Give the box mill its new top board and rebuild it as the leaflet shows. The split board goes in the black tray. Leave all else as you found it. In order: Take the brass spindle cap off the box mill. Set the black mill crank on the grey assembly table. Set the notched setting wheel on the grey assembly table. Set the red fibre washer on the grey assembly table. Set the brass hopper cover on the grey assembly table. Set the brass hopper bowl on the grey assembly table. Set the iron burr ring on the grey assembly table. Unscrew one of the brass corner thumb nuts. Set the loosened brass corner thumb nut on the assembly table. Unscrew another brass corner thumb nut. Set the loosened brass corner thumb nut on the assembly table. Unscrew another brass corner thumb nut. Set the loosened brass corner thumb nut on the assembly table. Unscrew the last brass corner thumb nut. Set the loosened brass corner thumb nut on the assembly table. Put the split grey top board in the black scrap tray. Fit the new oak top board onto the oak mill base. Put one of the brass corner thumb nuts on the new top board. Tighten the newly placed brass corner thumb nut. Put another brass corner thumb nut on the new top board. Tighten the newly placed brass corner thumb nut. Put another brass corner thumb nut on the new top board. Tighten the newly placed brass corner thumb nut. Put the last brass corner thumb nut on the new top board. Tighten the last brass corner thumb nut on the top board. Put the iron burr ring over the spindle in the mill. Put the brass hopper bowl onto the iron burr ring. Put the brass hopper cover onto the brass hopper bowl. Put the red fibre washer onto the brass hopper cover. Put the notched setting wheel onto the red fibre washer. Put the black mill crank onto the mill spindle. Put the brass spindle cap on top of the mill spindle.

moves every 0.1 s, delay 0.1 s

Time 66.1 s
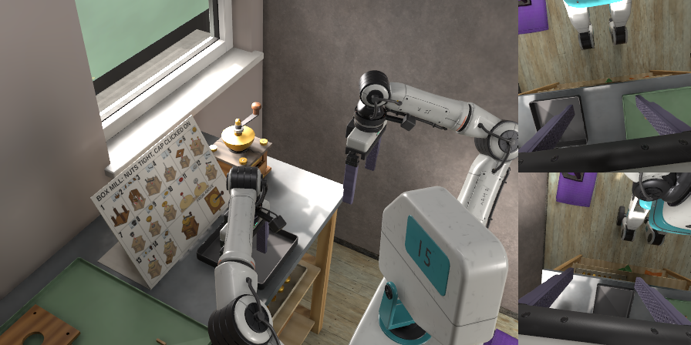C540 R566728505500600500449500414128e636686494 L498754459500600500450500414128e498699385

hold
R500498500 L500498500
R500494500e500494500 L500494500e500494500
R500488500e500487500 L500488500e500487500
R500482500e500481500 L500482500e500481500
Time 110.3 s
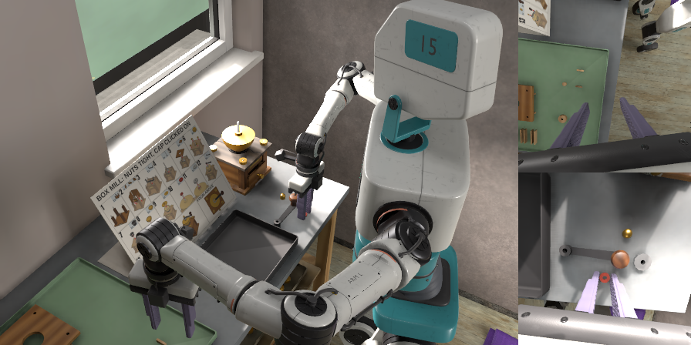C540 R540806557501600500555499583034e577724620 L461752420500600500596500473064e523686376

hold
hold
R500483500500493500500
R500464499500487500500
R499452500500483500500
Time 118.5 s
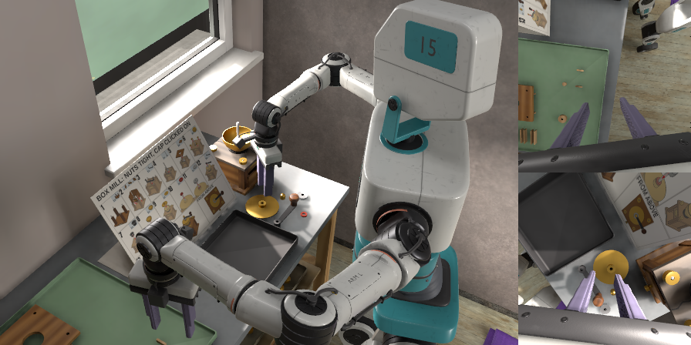C540 R511780560500600500463500593040e562712615 L461752420500600500596500473064e523685377

R495452510500485499540
R489459524500485499540
R484468535500486499540
R481478542500487500540
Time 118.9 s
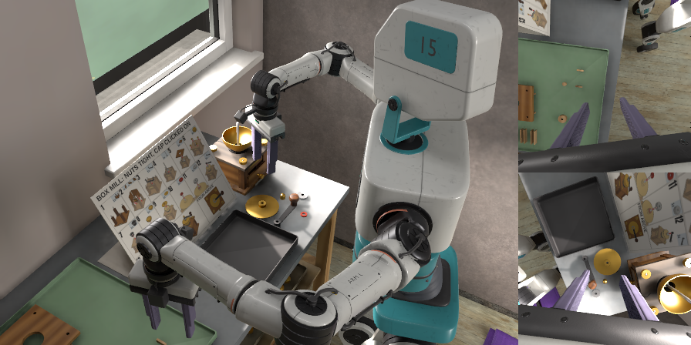C540 R509760564500600500444500583074e563704616 L461752419500600500596500473064e523685377

R478485545500488500536
R478489546501488500500e503492501
R478490547501488500500
R477491547501488501500
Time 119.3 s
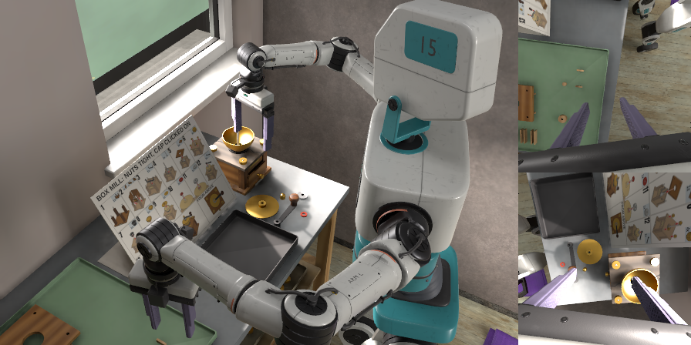C540 R500752583500600499430501571116e565701617 L461752420500600500596500473064e523685377

R478494545501489501500
R483500536501490501500
R488505525501492500500
R494506512501495500500
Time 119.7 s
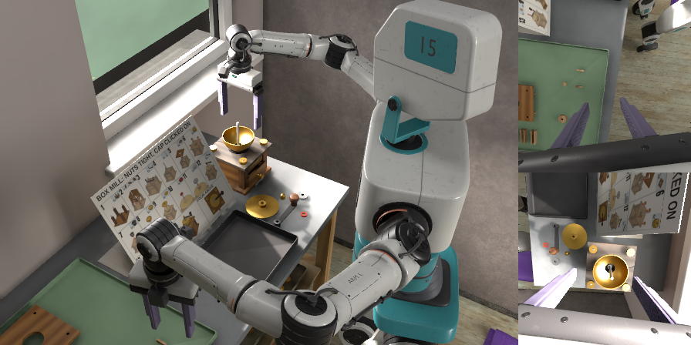C540 R491749602500600499419501559116e563700616 L461752420500600500596500473064e523685376

R498503504
hold
hold
hold
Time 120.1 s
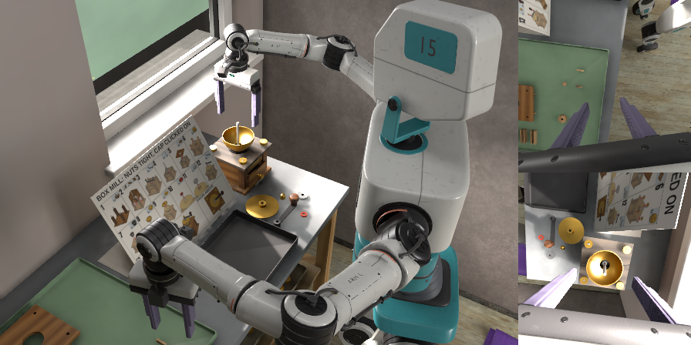C540 R490751605500600500416500555116e562700615 L461752420500600500596500473064e523685377

R499514499
R499528499
R500533500
R499529499
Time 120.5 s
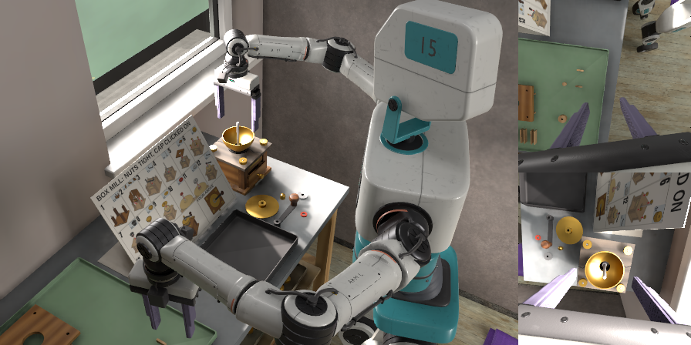C540 R490756605500600500417500555116e563702616 L461752419500600500596500473064e523685377

R499522499
R500515500
R501512500
R500510500
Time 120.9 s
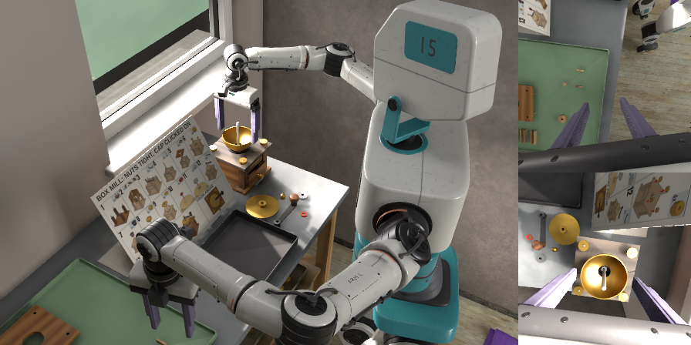C540 R489766605500600500417500555116e563706616 L461752420500600500596500473064e523685377

R500507500
hold
hold
R500499500500500500477
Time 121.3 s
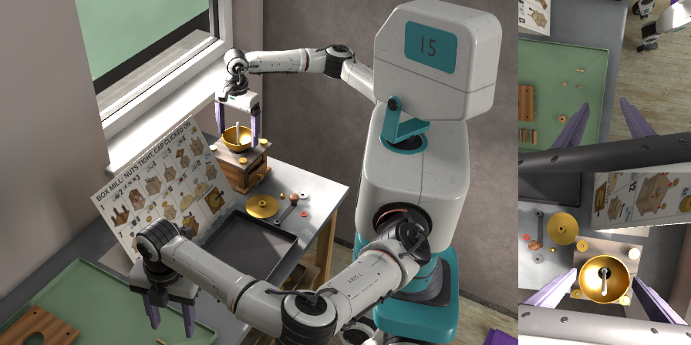C540 R490769605500600500417500555116e563708616 L461752420500600500596500473064e523685377

hold
hold
hold
hold
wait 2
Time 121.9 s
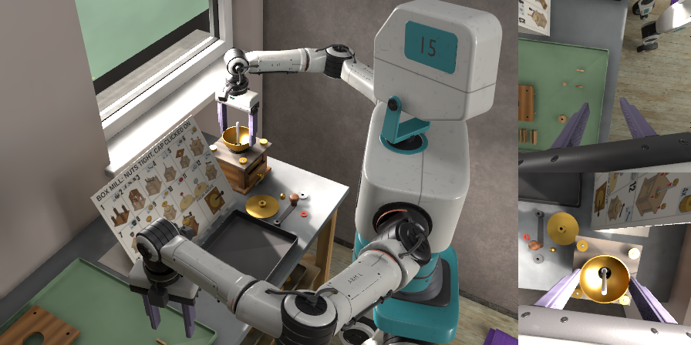C540 R489769605500600500417500555097e563708616 L461752420500600500596500473064e523685377

hold
R500485500
R500469500
R499457499
R500453499
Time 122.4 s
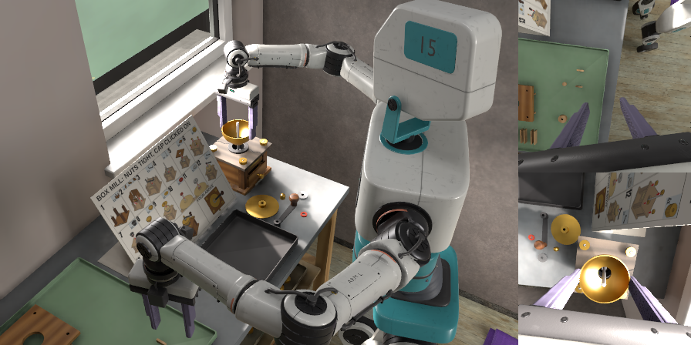C540 R489761605500600500417500555097e563705616 L461752420500600500596500473064e523685377

R500452500
R503458499500501500500
R519476495500507500500
R537496492501513500500
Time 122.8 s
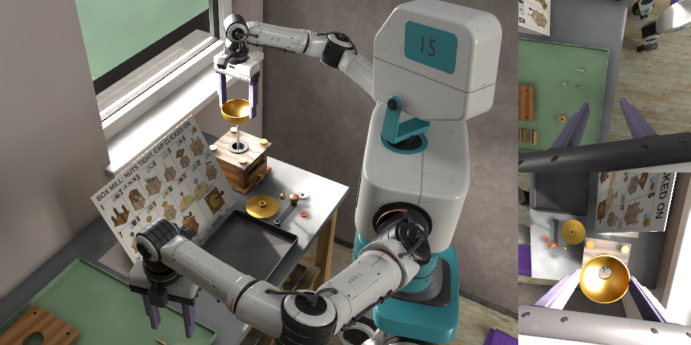C540 R491742604500600500418500557097e561698614 L461752420500600500596500473064e523685377

R548511491500516500500e542507522
R551519490499516500500e545508520
R550525489499515499500
R547529489499515499500
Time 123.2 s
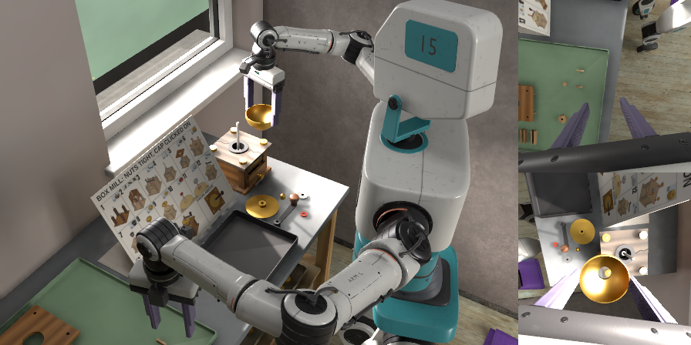C540 R511747600499600501433499574097e577700622 L461752420500600500596500473064e523685377

R540536490499516499500
R534543492499517499500
R523549495499517499500
R512552497500517500500
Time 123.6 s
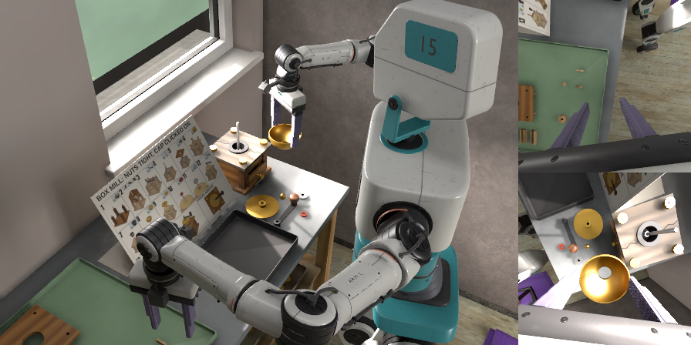C540 R527764596500600500452499588097e594705626 L461752420500600500596500473064e523685376

R502554499500516500500
R496553501500514500500
R495545502500512500500
R496535501500509500500
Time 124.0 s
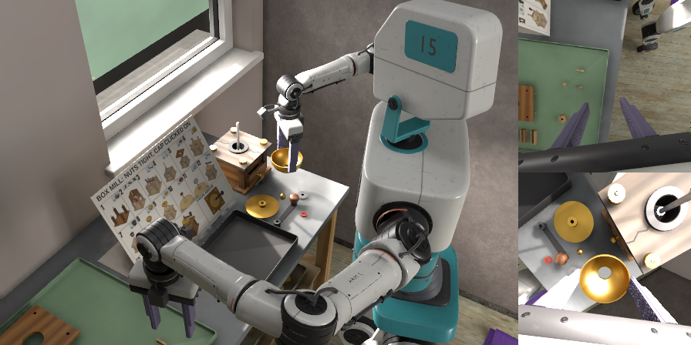C540 R528787596500600500474500596097e596710626 L461752420500600500596500473064e523685376

R497524500e494504499
R499516500500501501519e498499500
R500507500
hold
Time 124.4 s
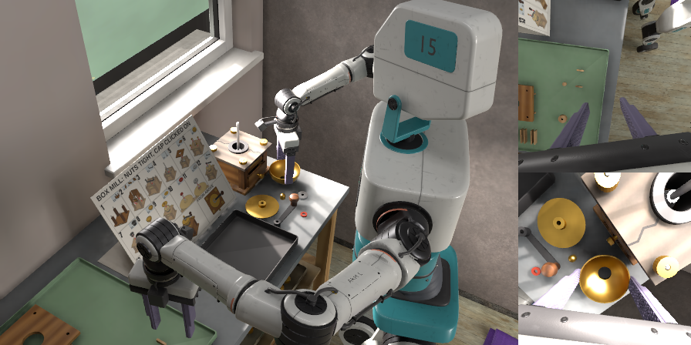C540 R527797596500600500480500598097e594713626 L461752420500600500596500473064e523685376

R500501500
hold
hold
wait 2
R502482500500496500500
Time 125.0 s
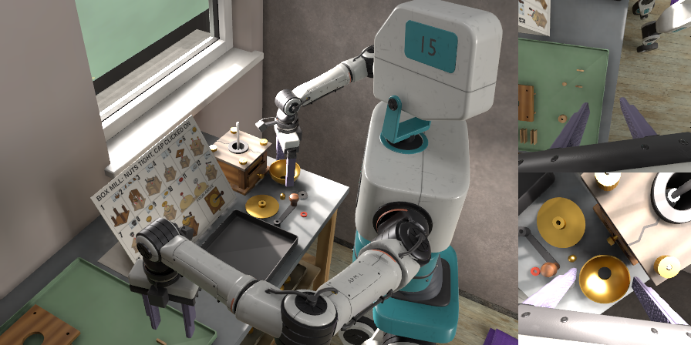C540 R527797596500600500480500598116e594713626 L461752420500600500596500473064e523685376

R504463499500491500500
R506452498500487500500
R505448499500485499500
R498446501500484499500
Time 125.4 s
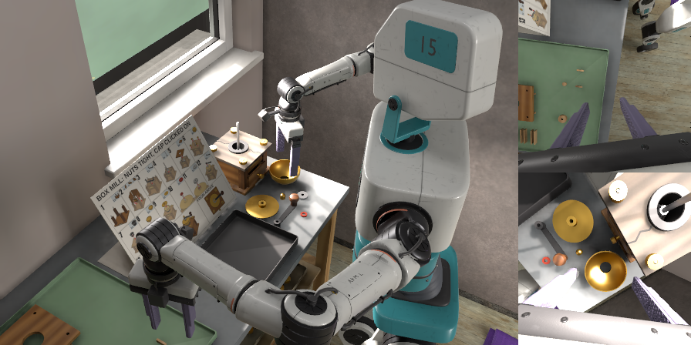C540 R528784596499600500468499595116e597709626 L461752420500600500596500473064e523685377

R488448502500483499464
R475454505500482499500
R465461508500482499500
R457470510500483500500
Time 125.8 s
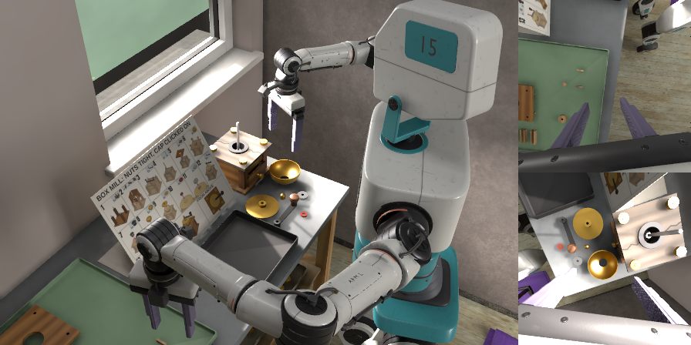C540 R523762597500600500445500584116e592705626 L462752420500600500596500473064e523685377

R451478511500485501500e459488488
R449485512501485501500e455490484
R449489512501485501500e456491481
R458497509501487501500
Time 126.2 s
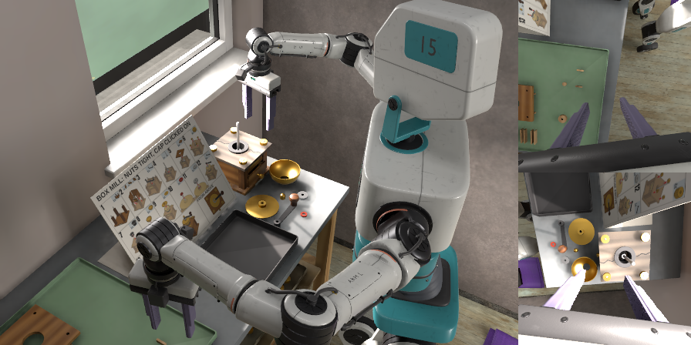C540 R503751602500600499426501568080e573701621 L461752420500600500596500473064e523685377

R470502507501489501500
R485503505501494501500
R495502502501498501500
R499501501
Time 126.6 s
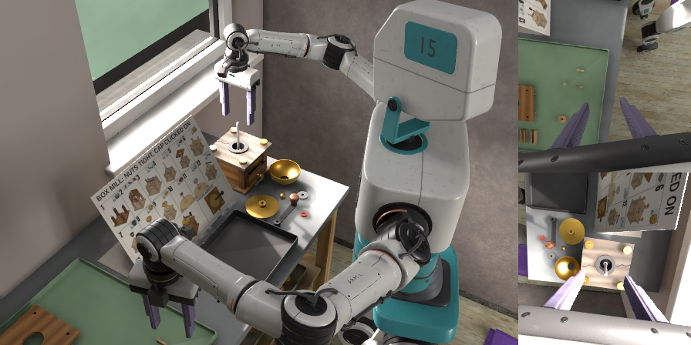C540 R490750605501600499417501555080e562699615 L461752420500600500596500473064e523686377

hold
hold
R500514500
R500530500
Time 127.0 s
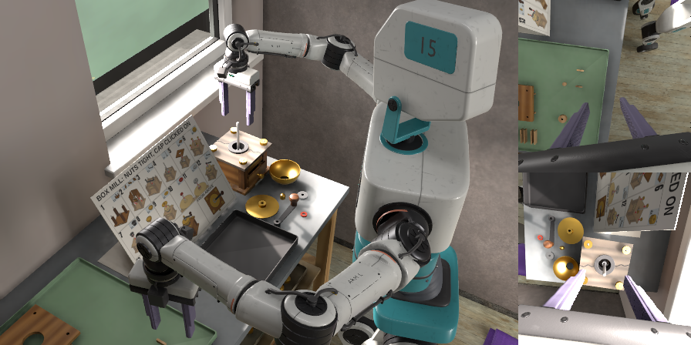C540 R490750605500600500416500555080e562699615 L461752420500600500596500473064e523686377

R500541501
R499544501
R499540500
R500532499
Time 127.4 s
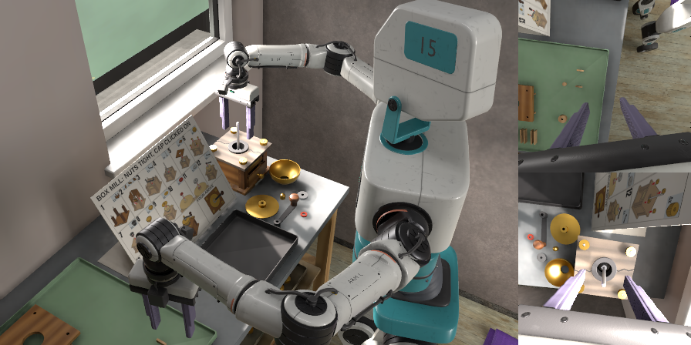C540 R489766605500600500416500555080e563706616 L461752420500600500596500473064e523686377

R500523500
R500516501
R500508500
hold
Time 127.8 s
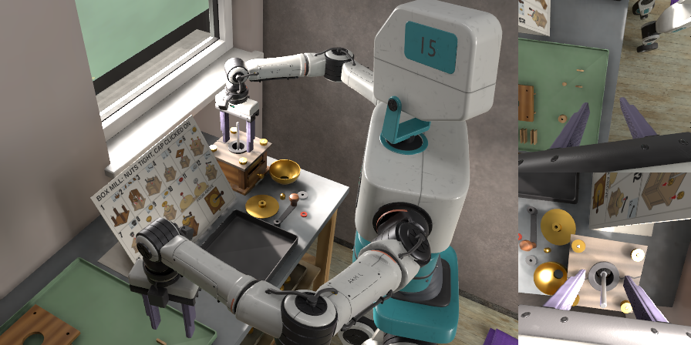C540 R489777605500600500416500555080e564710616 L461752420500600500596500473064e523686377

R500500500
R500500500500500500460
R500500500500500500460
R500500500500500500460
hold
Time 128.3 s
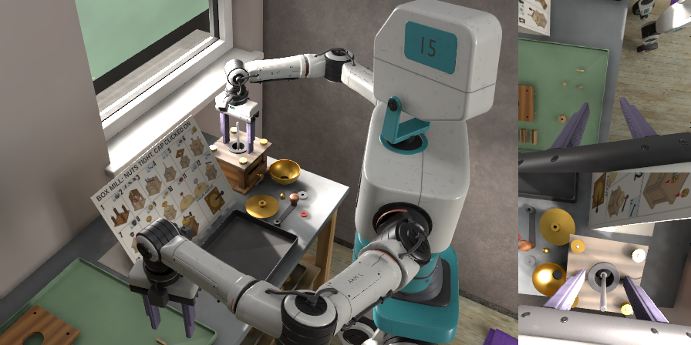C540 R489778605500600500416500555078e564710616 L461752420500600500596500473064e523686377

R500500500500500500460
R500500500500500500490
R500500500500500500490
R500500500500500500490
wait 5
R500487500
R500473500
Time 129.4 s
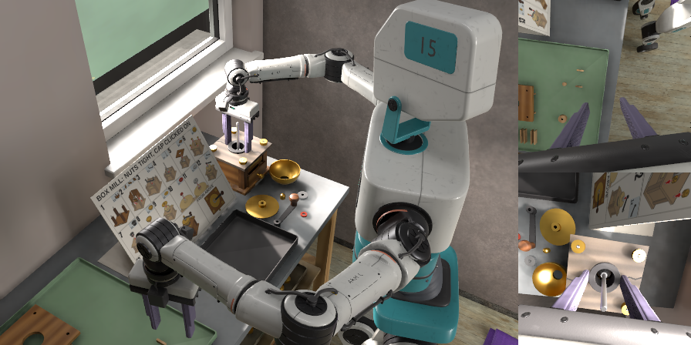C540 R489778605500600500416500555065e564711616 L461752420500600500596500473064e523686377

R499460500
R500456500
R500454500
R500455500
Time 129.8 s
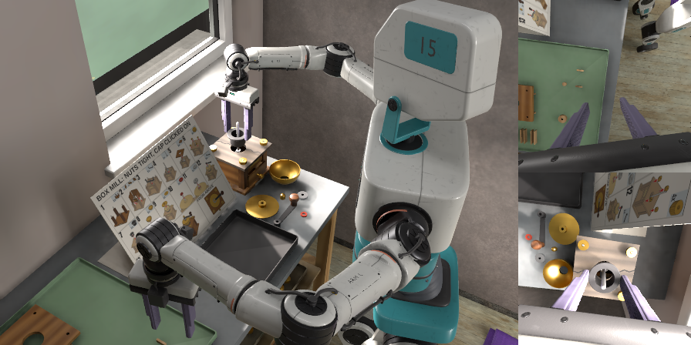C540 R489763605500600500416500555065e563705616 L461752420500600500596500473064e523686377

R500456499
R501461497
R509473488
R518488476e512490506
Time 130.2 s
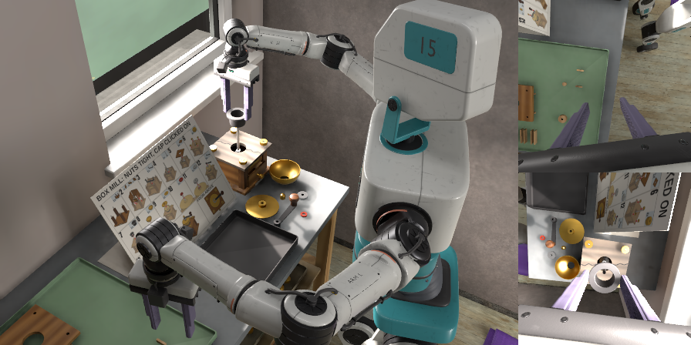C540 R490745605500600500416500555065e561698614 L461752420500600500596500473064e523686377

R523506468e516495509
R526521465e517504510
R526531465e515510509
R525532465
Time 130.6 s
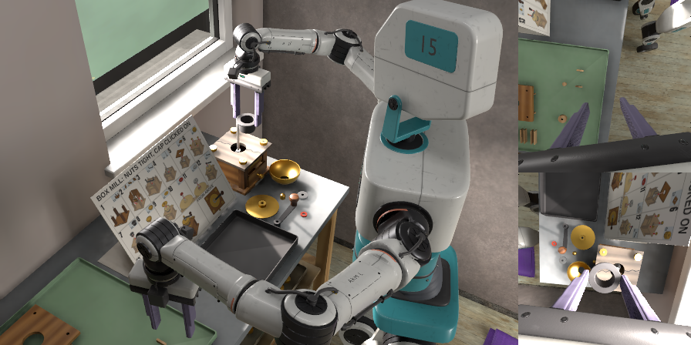C540 R499746592499600501416499555065e567696618 L462752420500600500596500473064e523685377

R525532465
R525531466
R526532466
R525532466
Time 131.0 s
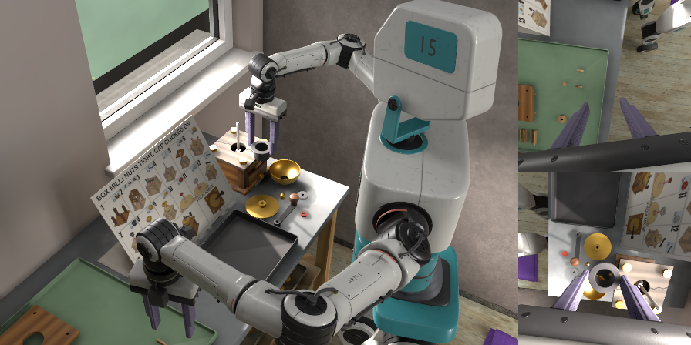C540 R509760577499600501416499555065e571701620 L461752420500600500596500473064e523685377

R525531466
R525531466
R525531466
R525531465
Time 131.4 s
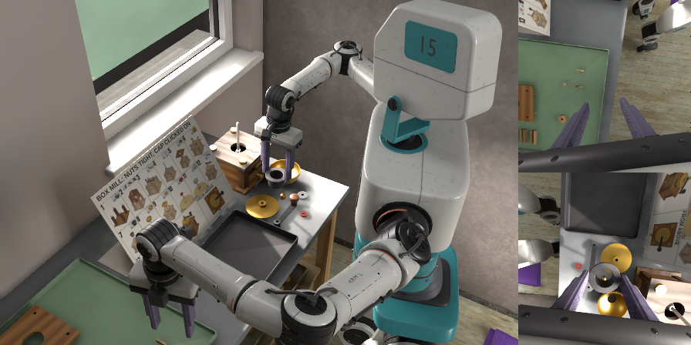C540 R520774562500600501417499555065e569707619 L461752420500600500596500473064e523685377

R524532466
R522533469
R518530475
R513525483
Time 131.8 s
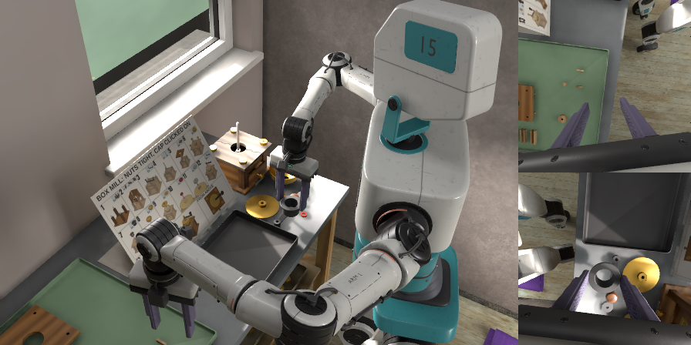C540 R531789548500600501416499555065e563715615 L461752420500600500596500473064e523685377

R506519492
R502515498500500500515
R500508500
hold
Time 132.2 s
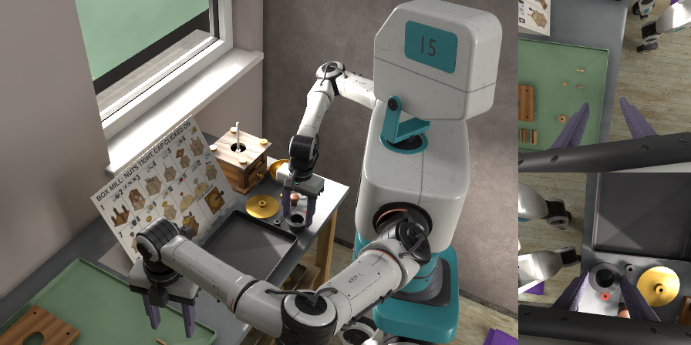C540 R534797543500600500416500555065e560720613 L461752420500600500596500473064e523685377

hold
hold
hold
R498487501500516500500
R495474502500533500460
